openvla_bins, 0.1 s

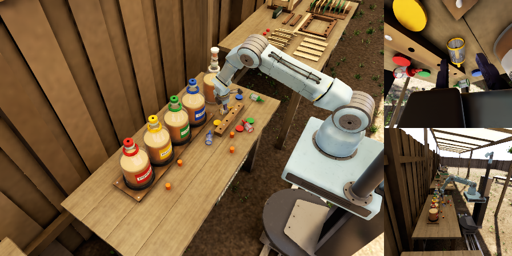R 180 -113 1435, 18 60 78, -45 -65 61, 49. Base. Camera 1050, -3 -67 -74

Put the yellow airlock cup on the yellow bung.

129 132 132 128 128 128 172 128 128 128
